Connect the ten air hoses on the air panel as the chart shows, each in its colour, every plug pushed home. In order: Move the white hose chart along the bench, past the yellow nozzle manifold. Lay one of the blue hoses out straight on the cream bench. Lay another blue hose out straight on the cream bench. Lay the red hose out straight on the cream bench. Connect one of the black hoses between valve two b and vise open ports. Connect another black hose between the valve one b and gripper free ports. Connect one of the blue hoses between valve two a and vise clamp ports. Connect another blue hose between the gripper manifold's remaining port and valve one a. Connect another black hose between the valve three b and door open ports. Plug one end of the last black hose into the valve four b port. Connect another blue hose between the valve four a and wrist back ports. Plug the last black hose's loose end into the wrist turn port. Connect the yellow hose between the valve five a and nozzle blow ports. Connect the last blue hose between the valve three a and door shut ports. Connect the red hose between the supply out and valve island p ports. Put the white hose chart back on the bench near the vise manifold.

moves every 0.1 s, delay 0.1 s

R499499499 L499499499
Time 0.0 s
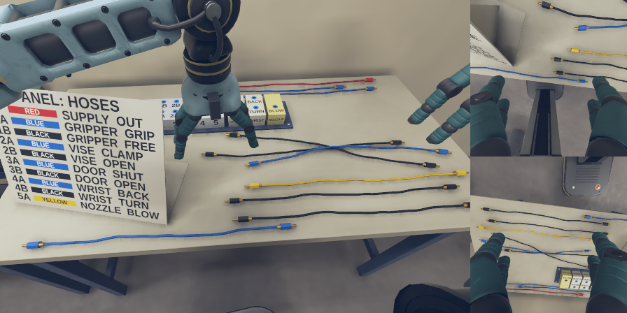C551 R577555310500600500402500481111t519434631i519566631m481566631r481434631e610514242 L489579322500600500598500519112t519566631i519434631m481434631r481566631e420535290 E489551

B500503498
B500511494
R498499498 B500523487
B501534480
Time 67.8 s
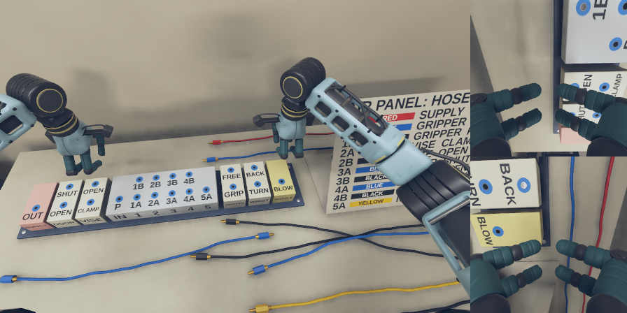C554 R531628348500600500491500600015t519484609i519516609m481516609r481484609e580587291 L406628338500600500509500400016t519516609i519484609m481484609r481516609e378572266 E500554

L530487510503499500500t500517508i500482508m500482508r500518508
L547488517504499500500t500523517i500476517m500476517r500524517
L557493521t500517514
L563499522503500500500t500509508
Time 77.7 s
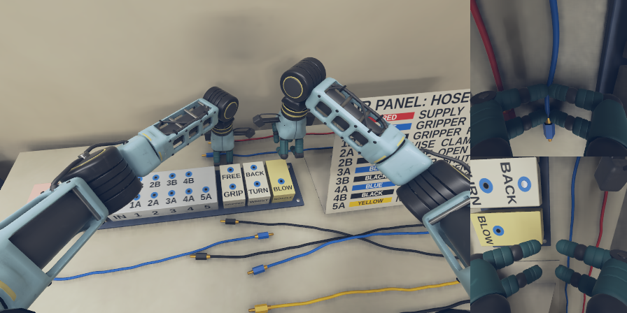C554 R531628348500600500491500600015t519484609i519516609m481516609r481484609e580587291 L489653359500600499503500400000t519506608i519492608m481491608r481508608e443585298 E500554

L501486498t500487488i500519481m500520481r500480480
L501488498t500489491i500516486m500517485r500483485
Lt500492493i500513490m500513489r500486489
L500496499t500493494i500511491m500512491r500488490
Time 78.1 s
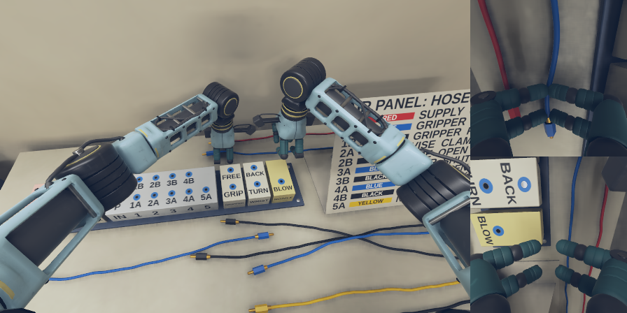C554 R531628348500600500491500600015t519484609i519516609m481516609r481484609e580587291 L489649359500600500503500400000t519506608i519492608m481491608r481508609e442584299 E500554

hold
hold
hold
Rt500501500i500499500m500499500r500501500 L480499497500499500500
L461499496500498500500
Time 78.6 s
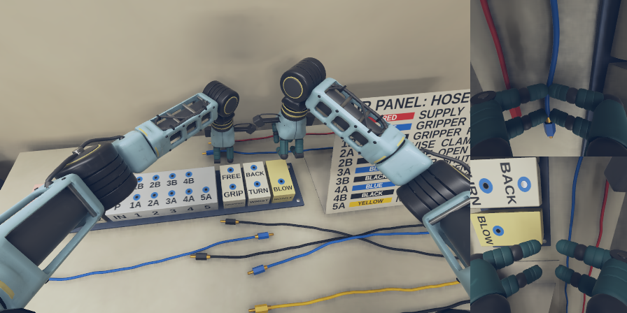C554 R531628348500600500491500600015t519484609i519516609m481516609r481484609e580587291 L489649359500600499503499400000t519506608i519492608m481491609r481509609e442584299 E500554

L444499495500497500500
R498499499 L437499494500497500500t500491493i500514489m500515488r500485488
R497500500 L435499494500496500500t500489491i500516486m500517485r500483485
R495501502 L434499493500496500500t500488489i500518483m500519482r500481482
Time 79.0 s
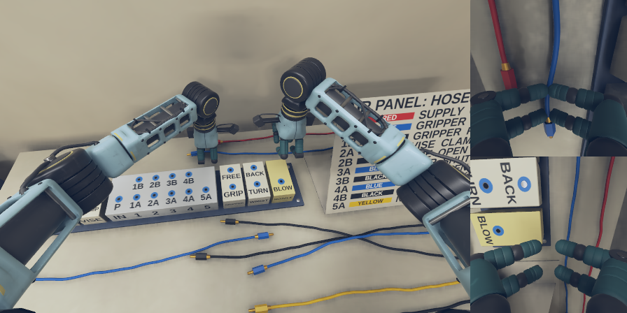C554 R531628348500600500491500600014t519485609i519515609m481515609r481485609e580587291 L475649358500600500506500400000t519506608i519492608m481491609r481509609e428586297 E500554

R490503507500499500500 L434499494500496500500t500487487i500519480m500520479r500480479
R483504511 L433499494500496500500t500485486i500521478m500522477r500478476
R476506516 L433500494499496500500t500485485i500522477m500522476r500478475e460494483
R471508519 L432500494499496500500t500486486i500520479m500521478r500479477
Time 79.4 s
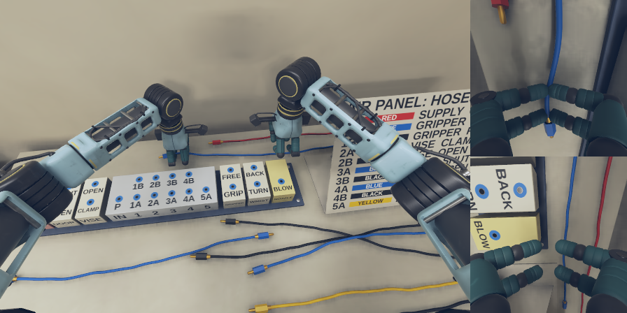C554 R529629350500600499491501600013t519485609i519515609m481515609r481485609e577587293 L454648357500600501510500401000t519506608i519492608m481491609r481508609e412587292 E500554

R469510521501499500500 L433499494t500488489i500518483m500518482r500481482
R469511522 L433499494500497501500t500490492i500514488m500515487r500485487
R470512521 L434498494500496501500t500493495i500511492m500512491r500488491
R472512519 L434499493500496501500r500488490
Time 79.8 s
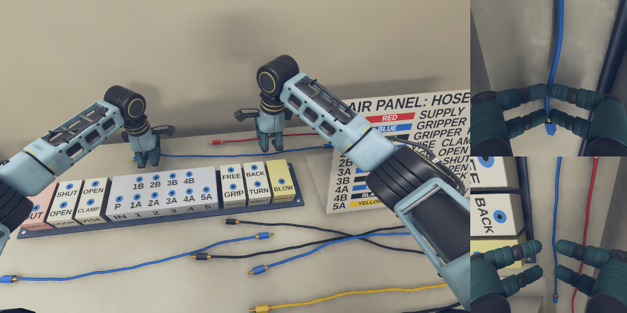C554 R519632357500600499490501599013t519485609i519515609m481515609r481485609e566584297 L432649355501600500514500401000t519506608i519492608m481491608r481508609e400585285 E500554

R478513515 L434498493500496500500t500492494
R485512510502499500500 L435499493500496500500m500512491r500488491
R492512505 L439498495500496500500t500494496i500508494m500509493r500491493
R497511502 L443499494500497501500t500496498i500505497m500506496r500494496
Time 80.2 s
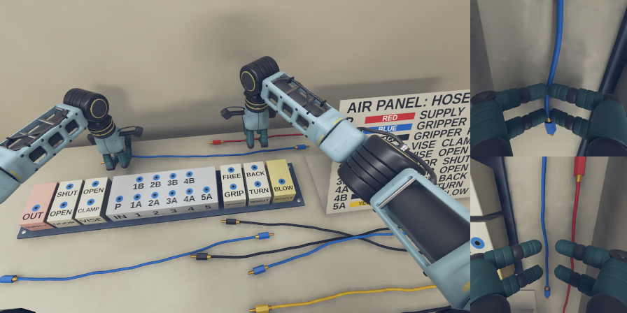C554 R512637363501600499490501599013t519485609i519515609m481515609r481485609e554581299 L411648354501600500518500402000t519507609i519492609m481491609r481508609e392582279 E500554

R500510500 L448498495500497501500t500497498i500504498m500504497r500496497
R501510499 L452498495
R501510498 L456498496500497501500
R501510499 L461499496
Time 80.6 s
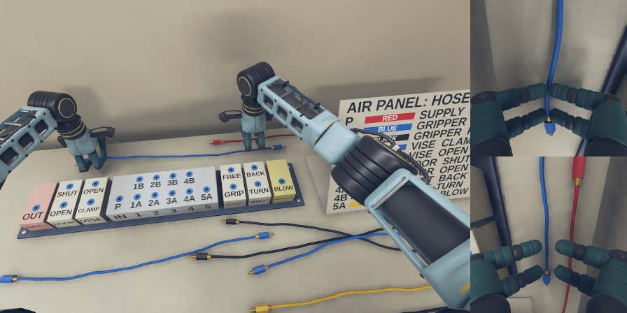C554 R510640364501600500489500599013t519485609i519515609m481515609r481485609e552581299 L393648352500600500522500402000t519507609i519492609m481490609r481509610e388580277 E500554

R501507499 L473499496i500505497m500506496r500494496
Lt500496497i500505496
R502501498 Li500506496m500507495r500493495
Lt500497498i500504497m500505497r500495497
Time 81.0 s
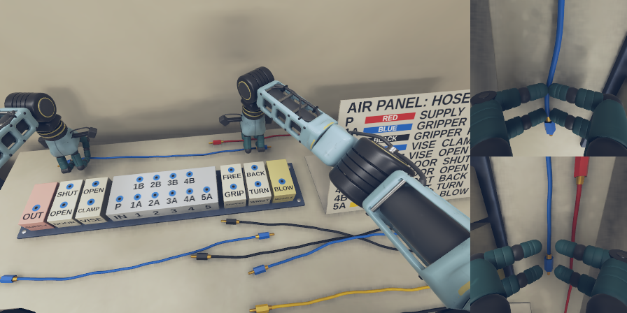C554 R511643364501600500489500599013t519485609i519515609m481515609r481485609e552582299 L382648352500600500523500403000t519507609i519492609m481490609r481509610e388579276 E500554

hold
L501499499
R500503499t500499500i500501500m500501500r500499500
R499511499499501501500 Lr500495496
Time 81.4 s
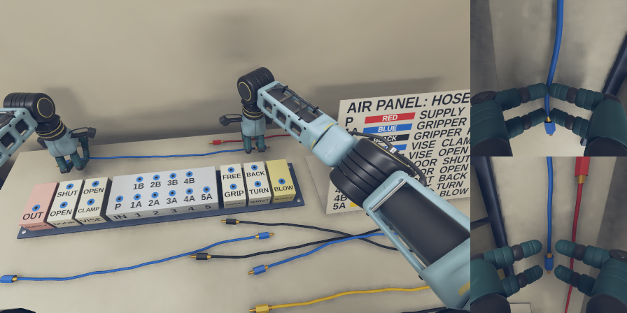C554 R511643364500600500489500599013t519485609i519515609m481515609r481485609e552582299 L382648352500600500523500403000t519507609i519492609m481490610r481509610e387579276 E500554

R499518499499502501500 Li500505497m500506496r500494496
R499522499m500501500 Lt500496497i500506496m500507495r500493495
R500521499
R501517499 Lm500506496r500494496
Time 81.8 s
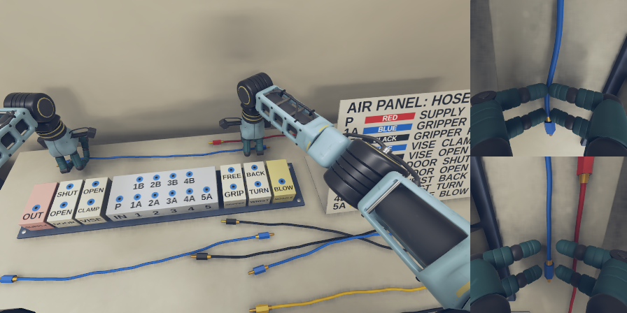C554 R510648364500600499490501600015t519484609i519516609m481516609r481484609e549582298 L382648352500600500523500403000t519507609i519492609m481490610r481509610e388579276 E500554

R501512499 Lt500497498i500504497m500505497r500495497
hold
hold
R501501498 Lr500495496
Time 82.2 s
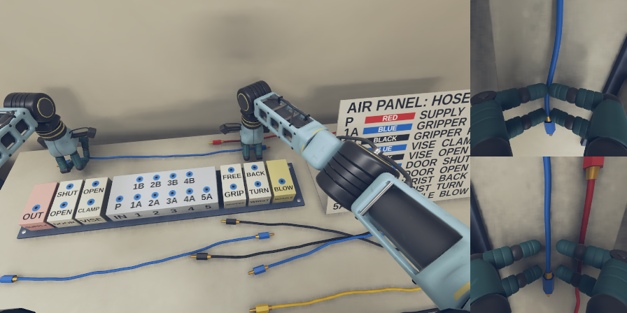C554 R510653364500600499491501600015t519484609i519516609m481516609r481484609e546582298 L382648352500600500523500403000t519507609i519492609m481490610r481509610e388579276 E500554

Li500505497m500506496r500494496
Rt500499500 Lt500496497i500506496m500507495r500493495
Rt500502500i500498500m500498500r500502500
Rt500505500i500495500m500495500r500505500
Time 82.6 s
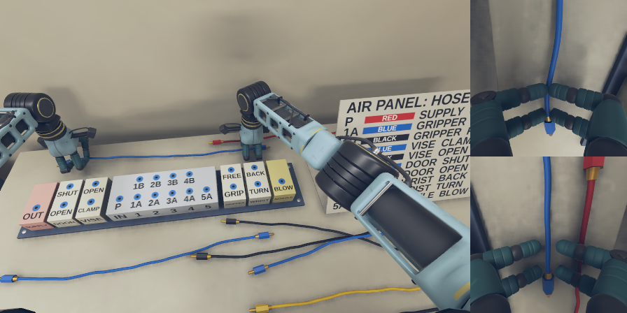C554 R510653364500600499491500600015t519484609i519516609m481516609r481484609e546582298 L382648352500600500523500403000t519507609i519492609m481490610r481509610e388579276 E500554

Lt500497498i500504497m500505496r500495496
Rt500505500i500495500m500496500r500504500
R502500498t500505501i500495501m500496501r500504501
Rm500496501r500502501
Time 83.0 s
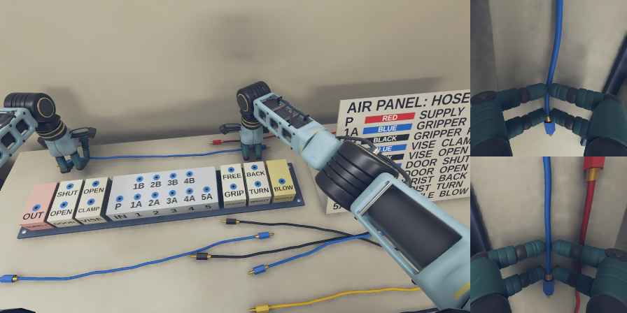C554 R510653364500600499491501600005t519490609i519511609m481511608r481489608e546582298 L382648352500600500523500403000t519507609i519491609m481490610r481509610e388579276 E500554

Rt500505500i500495500m500501500r500499500 Li500505497m500506496
Rt500505496i500493495m500493495r500507495 Lt500496497i500506496r500494495
Rt500511490i500483485m500483486r500517486 Lm500507495r500493495
Rt500516484i500477475m500477477r500523477 Li500507495m500508494
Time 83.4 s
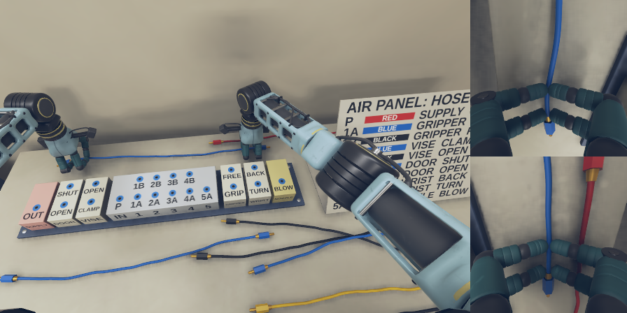C554 R510653364499600500491500600001t519492610i519509610m481510609r481489609e546582298 L382648352500600500523500403000t519507609i519491609m481490610r481508609e388579277 E500554

Rt500516484i500477475m500477476r500523476 Lt500495496r500492494
Li500508494m500509494
Lt500494496i500509494m500510493r500491493
Lt500495496i500508494m500509494
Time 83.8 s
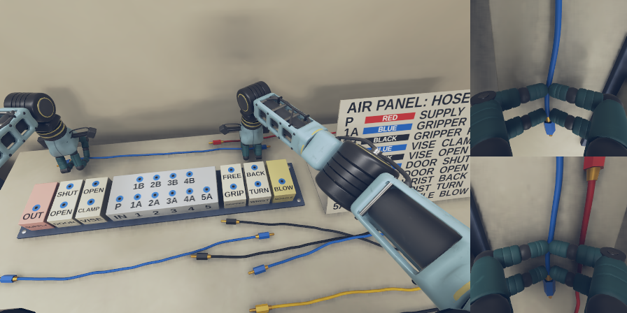C554 R510653364500600499491501600000t519494608i519507608m481508608r481491608e546582298 L382648352500600500523500403000t519507609i519492609m481490609r481508609e388579276 E500554

Lt500497498i500505497m500506496r500494496
Li500504497m500505497r500495497
hold
hold
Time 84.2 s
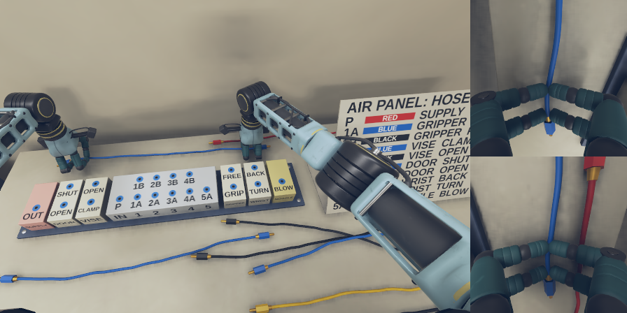C554 R510653364500600499491501600000t519494608i519507608m481508608r481491608e546582298 L382648352500600500523500403000t519507609i519491609m481490610r481509610e388579276 E500554

Li500505497m500506496r500494496
R502496498 Lt500496497i500506496m500507495r500494495
R502491498 Li500507496r500493495
R501480498t500514487i500480479m500480479r500521479 L501491499i500507495m500508494r500492494e498494501
R500468498t500511490i500483484m500483484r500518484 L501480499t500495496i500508495m500509494
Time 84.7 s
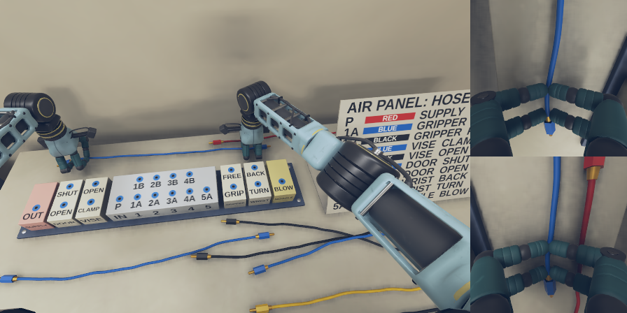C554 R510652364500600499491501600000t519494608i519507608m481508608r481491608e547583298 L382648352500600500523500403000t519507609i519492609m481490610r481509610e388579276 E500554

R500459498t500509493i500486488m500486488r500514488 L500468499i500508494m500509493r500491493
R500454498t500508493i500487489m500487489r500514489 L501460498t500497498i500505497m500506496r500494496
R501453498t500510492i500485487m500484486r500516486 L501455498i500504497m500505497r500495497
R500453498t500512490i500483484m500482483r500518483e507483507 L501454499
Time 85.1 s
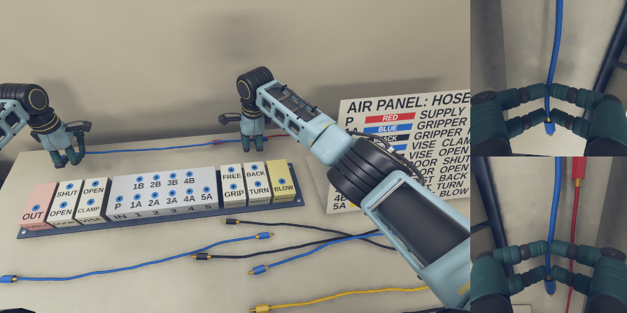C554 R510641364500600500491500600000t519493608i519507608m481509609r481491609e551581299 L382640352499600500523500403000t519507609i519492609m481490610r481508610e385575275 E500554

R500463498t500513488i500481481m500480480r500520480 L501463499
Rt500514486i500479478m500479477r500522477
R501491499t500515485i500478476m500478475r500522475 L501490499i500505497m500506496r500494496
Rt500514487i500480479m500480479r500521479 Lm500505496r500495496
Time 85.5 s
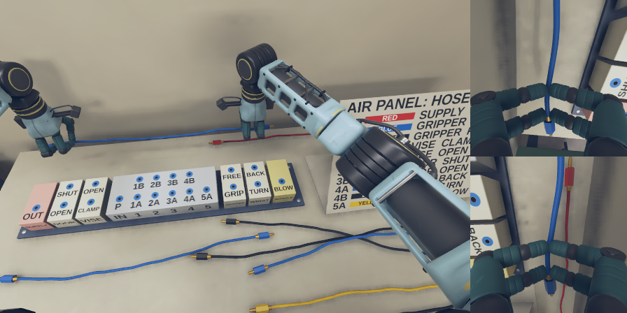C554 R509629364500600500491500600000t519493608i519507608m481508608r481491609e554578301 L382628352500600500523500403000t519507609i519491609m481490610r481509610e383572275 E500554

Rt500512490i500483484m500482483r500518483 Li500504497
R501499498t500509493i500486488m500486488r500514488
Rt500507495i500489491m500488491r500512491 Li500505497m500506496r500494496
Lt500496497i500506496m500507495
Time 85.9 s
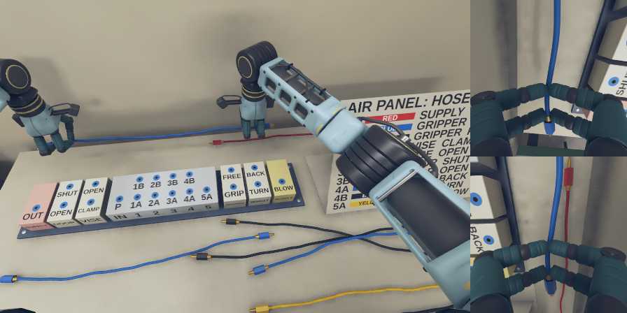C554 R510628364500600499491501600000t519493608i519507608m481509609r481491609e554577301 L382628352500600500523500403000t519507609i519491609m481490610r481509610e383572275 E500554

Rr500512490 Lr500493495
Rt500508494 Li500507495m500508494
L502499499t500497498i500504497m500505496r500495496
L503499499r500495497
hold
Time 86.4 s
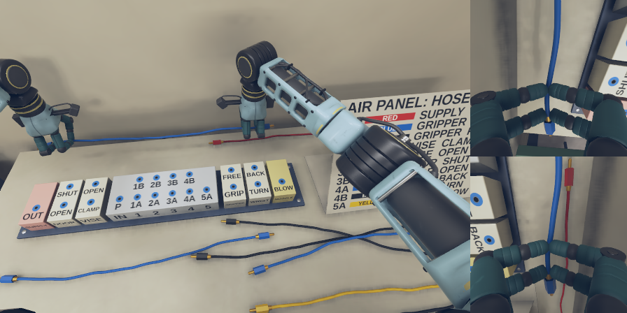C554 R510628364500600499491501600000t519493608i519508609m481509609r481491609e554577301 L382628352500600500523500403000t519507609i519491609m481490610r481509610e383572275 E500554

Li500505497m500506496r500495496
Lr500494496
Lt500496497i500506496m500507495r500494495
Li500507496m500508495r500493495
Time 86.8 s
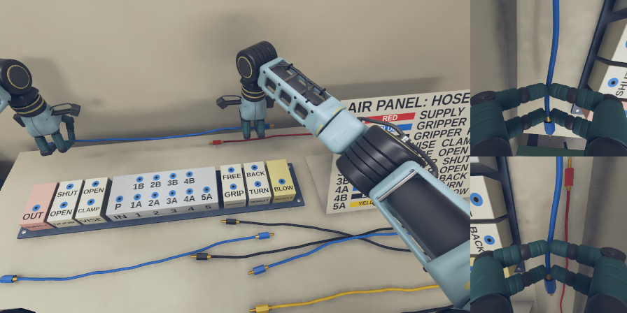C554 R510628364500600499491501600000t519493608i519508609m481509609r481491609e554577301 L383628352500600500523500403000t519507609i519491609m481490610r481508610e383572275 E500554

R501498499 L501497498
R501493499e498492500 L501492498t500497498i500504497m500505497r500495497e501493501
R501485499e498485500 L501484498e501485502
R501478498e498478500 L501478499e502479502
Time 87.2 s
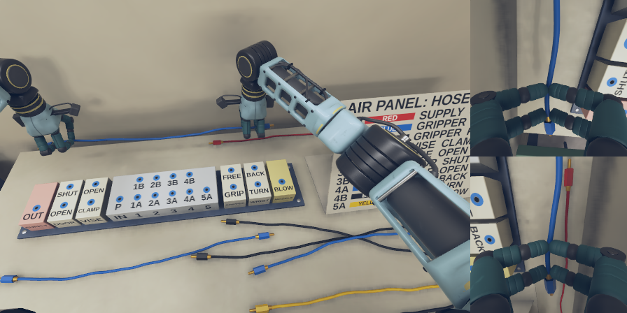C554 R509628364500600499491501600000t519493608i519508609m481509609r481491609e554578301 L383627352500600500523500403000t519507609i519491609m481490610r481509610e383572275 E500554

R501478498e498477500 L501478499e502479502
R502484498e498483500 L501484499e502485502
hold
hold
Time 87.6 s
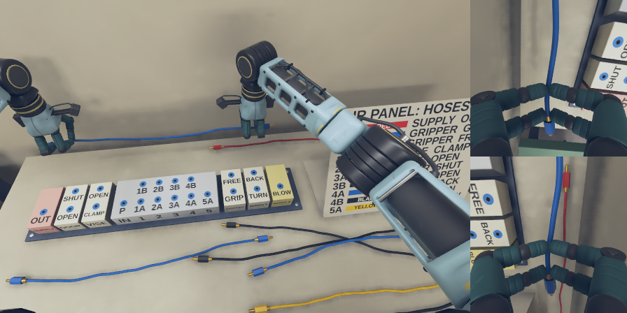C554 R509628364500600499491500600000t519493608i519508609m481509609r481491609e554578301 L383628352500600500523500403000t519507609i519491609m481490610r481509610e383572275 E500554

hold
hold
L501498498i500505497m500506496r500495496
Lt500496497i500506496r500494495
Lm500507495r500493495 B498500501
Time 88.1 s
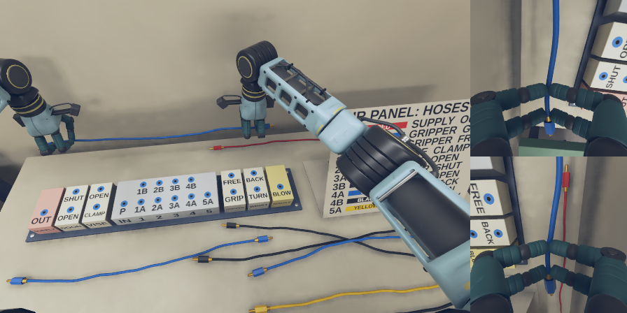C554 R510628364500600499491501600000t519493608i519508609m481509609r481491609e554577301 L383628352500600500523500403000t519507609i519491609m481490610r481509610e383571275 E500554

Lt500497498i500504497m500505496r500495496 B491502503
B479506508
Lr500495497 B465509513
B453511517
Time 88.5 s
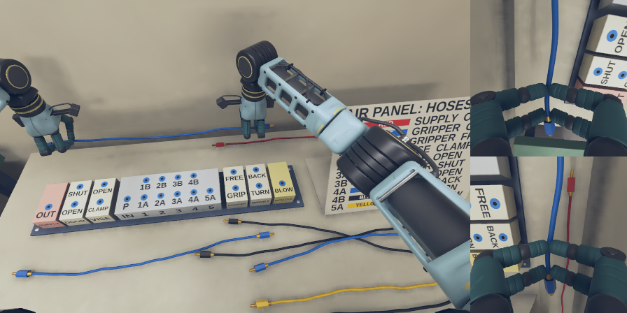C555 R509629363499600499491501600000t519493608i519508609m481509609r481491609e554577300 L382628350499600499523499403000t519507609i519491609m481490610r481508609e383571274 E500554

R499496494 Li500505497m500506496r500495496 B444513520
Lt500496497i500506496r500494495 B439515522
Lm500507495r500493495 B437515523
Lt500497498i500505497m500506496r500495496 B439514522
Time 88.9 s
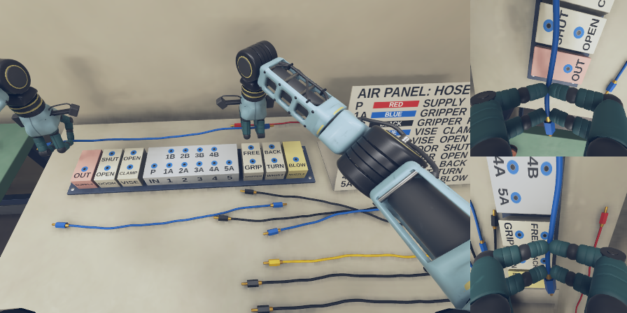C554 R509628364500600500491500600000t519493608i519508609m481509609r481491609e556577304 L382627352500600500523500403000t519507609i519491609m481490610r481508609e384571279 E500554

Li500504497m500505497r500495497 B444513521
B452511518
B463509514
Li500505497m500506496r500495496 B476506509
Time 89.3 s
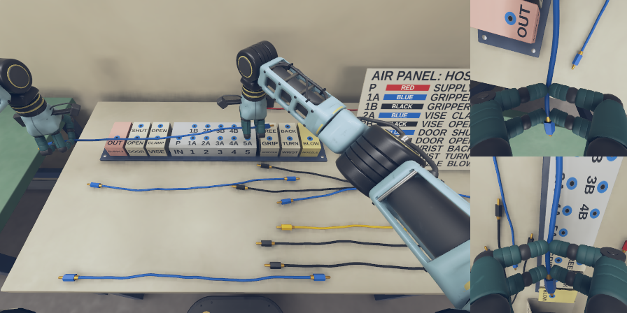C554 R510628365500600500491500600000t519493608i519508609m481509609r481491609e555577304 L383627352500600500523500403000t519507609i519491609m481490610r481509610e385571279 E500554

Lr500494496 B489503504
Lt500496497i500506496m500507495r500494495
Lr500494496
Lt500497498i500504498m500505497r500495497
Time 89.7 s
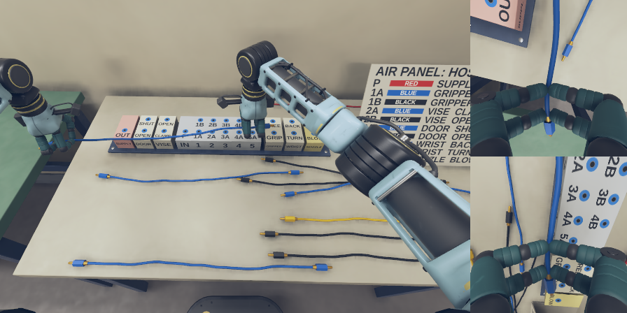C554 R510628364500600499491501600000t519493608i519508609m481509609r481491609e553577301 L383628352500600500523500403000t519507609i519491609m481490610r481508609e384571275 E500554

Li500504497
hold
hold
Li500505497m500506496r500495496
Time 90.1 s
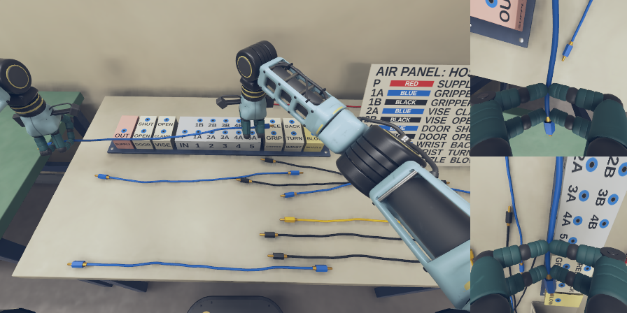C554 R509628364500600500491500600000t519493608i519508609m481509609r481491609e554577301 L383627352500600500523500403000t519507609i519491609m481490610r481509610e383571275 E500554

Lt500496497i500506496m500507495r500494495
Lr500493495
Lt500497498i500504498m500505497r500495497
Li500504497
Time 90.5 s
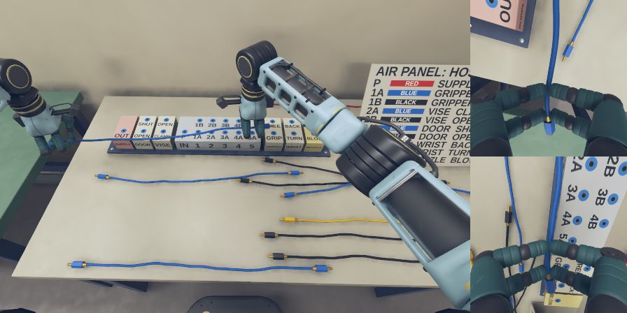C554 R509628364500600499491501600000t519493608i519508609m481509609r481491609e553577301 L383628352500600500523500403000t519507609i519491609m481490610r481508609e383571275 E500554

hold
hold
R512496489500503500500 L511496493500502500500i500505497m500506496
R523494478500505500500 L521494486500505500500r500494496
R536499465500506500500 L533499477500506500500t500496497i500506496m500507495r500494495
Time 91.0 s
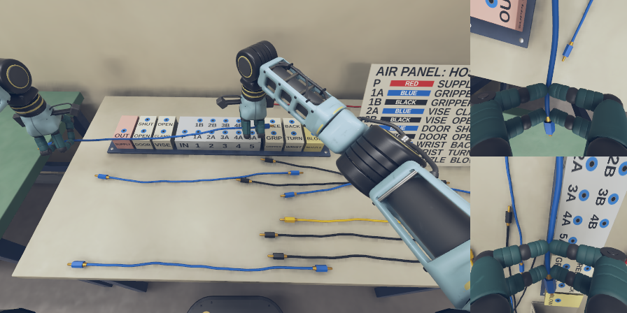C554 R510628363500600499491501600000t519493608i519508609m481509609r481491609e555578301 L383627351500600500523500403000t519507609i519491609m481490610r481509610e383571274 E500554

R544507457500506500500t500509492i500486488m500485487r500515487 L541506472500505500500t500497498i500504497m500505496r500495496
R548515452500505500500t500511491i500484486m500483485r500517485 L546514469500504500500r500495497
R549519451499504500500t500512489i500482483m500481482r500519482 L547518468500504499500
R549520451499504500500t500513488i500480480m500479479r500520479 L547521468500504499500i500505497m500506496
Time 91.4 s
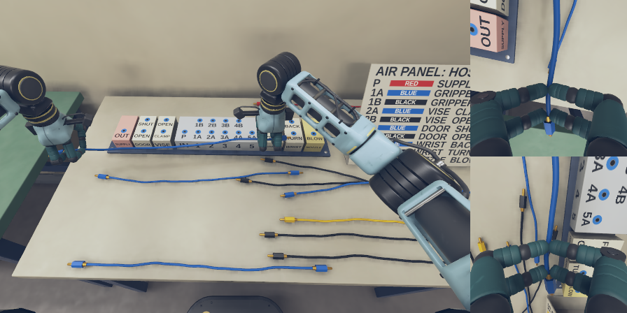C554 R522629352500600501498499600000t519493608i519507609m481509609r481491609e572587294 L394629344499600500517500402000t519507609i519491609m481490610r481508609e379571269 E500554

R549521451499504500500t500515486i500479477m500478476r500522476 L547522468499504499500r500494496
R549522451499504500500t500515485i500478476m500478475r500522475 L547522468499504499500t500496497i500506496m500507495
R549523451499504500500 L548523468499504499500m500508495r500493495
R548525452498505500500e548497454 L547524469500504499500t500497498i500505497m500506496r500495496
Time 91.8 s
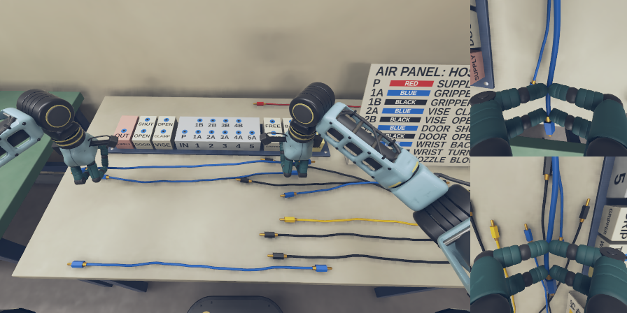C554 R537636337499600501502499600000t519493608i519507608m481509609r481492609e590593281 L409636334499600500513500401000t519507609i519491609m481490610r481508609e378573264 E500554

R546528454499505499500m500478475 L545528470500504499500m500505497r500495497
R537536462499505499500 L536535475500505499500
R527543473499505500500 L526542482500505499500
R515545484499504500500t500514488i500481480m500480479r500520480 L514544489i500504497
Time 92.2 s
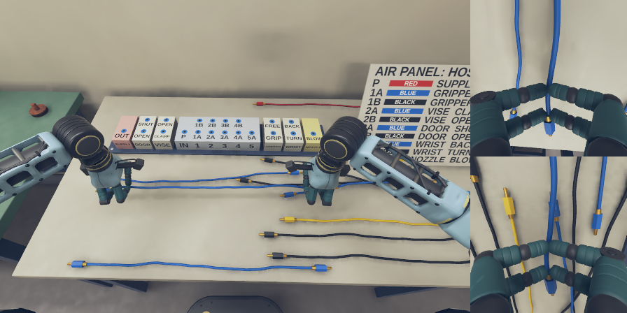C554 R551645322500600501508499600000t519493608i519507608m481508609r481492609e604592266 L423645325499600500508500400000t519507609i519491609m481490610r481509610e379577264 E500554

R508541492t500511491i500484485m500483484r500517485 L506541495
R503528496r500517484 L501528498
Rt500513489i500481482m500481481r500519481 L500515498
Rt500514487i500480479m500479478r500521478
